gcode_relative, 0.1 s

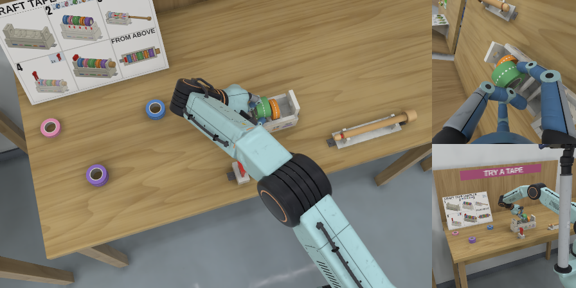R 607 48 126, 0 -76 -65, 0 65 -76, 51, tips 0 28 103, 33 15 148, -33 15 148. Base. Camera 173 313 1189, 32 -11 -94, -29 -96 1

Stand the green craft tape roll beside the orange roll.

G91 G1 X-0.6 Y-0.1 Z-6.4 A0.0 B0.0 C0.0 S36.8
